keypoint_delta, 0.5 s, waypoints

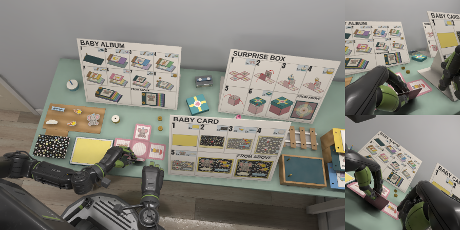R -90 1053 251, -4 86 51, 8 -50 86, 0, tips 22 44 80, 17 48 125, 6 44 75, -10 40 66, -22 38 59. L -160 1088 303, 66 75 11, -16 28 -95, 0, tips 15 -40 124, 23 -51 125, 6 -53 125, -10 -42 56, -22 -42 50. Base. Camera 1147, 0 91 42, 100 0 0

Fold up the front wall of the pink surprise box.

R500500500t500500500i500500500m500500501r500500500l500500500 L494502503501498474507498472t502491497i499504499m500505497r500501501l501500500 B500501500
